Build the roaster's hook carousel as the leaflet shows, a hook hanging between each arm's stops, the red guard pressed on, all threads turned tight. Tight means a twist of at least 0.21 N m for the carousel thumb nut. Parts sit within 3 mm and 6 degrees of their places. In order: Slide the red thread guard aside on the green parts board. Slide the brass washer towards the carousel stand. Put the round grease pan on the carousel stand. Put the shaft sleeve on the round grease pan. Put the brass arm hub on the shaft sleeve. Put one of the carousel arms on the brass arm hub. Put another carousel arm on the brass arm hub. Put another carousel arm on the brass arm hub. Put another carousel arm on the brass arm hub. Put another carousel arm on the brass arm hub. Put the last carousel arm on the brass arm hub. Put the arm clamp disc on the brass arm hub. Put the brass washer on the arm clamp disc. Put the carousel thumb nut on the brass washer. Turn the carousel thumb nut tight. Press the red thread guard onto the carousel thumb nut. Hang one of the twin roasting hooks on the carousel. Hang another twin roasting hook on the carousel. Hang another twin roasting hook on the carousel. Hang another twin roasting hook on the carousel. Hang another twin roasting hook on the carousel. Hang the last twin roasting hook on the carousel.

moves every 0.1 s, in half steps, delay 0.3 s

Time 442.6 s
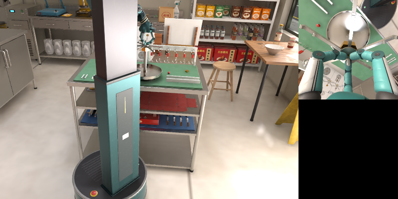C529 R496626672500600500401500489010t500487637i512507636m488507636e449595618

Rt500499500i501501500m499501500
Rt500498500i502501500m498501500
Rt500497500i503502500m497502500
Rt500492500i507504500m493504500
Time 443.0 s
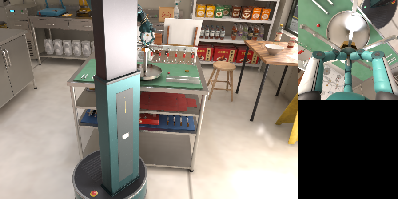C529 R496626672500600500401500489010t500487637i512507636m488507636e449595617

Ri505503500m495503500
hold
R500500500
hold
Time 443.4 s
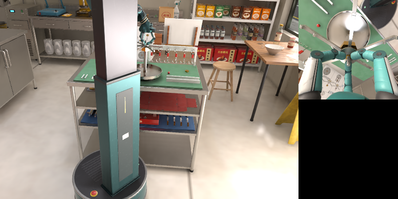C529 R496626672500600500401500489018t500483637i515509636m485509636e449595617

R500484500
R500454500
R490444501510508499500
R474456503526524499500
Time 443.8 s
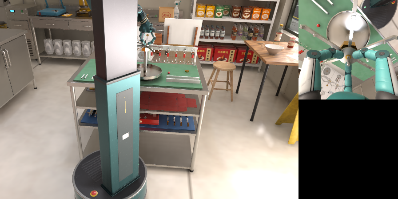C529 R496626672500600500401500489026t500479637i518511637m481511637e449595617

R442476505539536504500
R404492507550542514500
R380504508553542522500
R372508507548538529500
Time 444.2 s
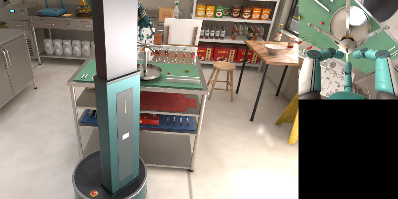C529 R494617673501600510400502497026t500478637i518511637m481511637e449595618

R370508505544532535500t500499500i502501500m499501500
R369508503541528540500
R369508499535526544500t500497500i502501500m498501500
R369504495530524549500i502501500
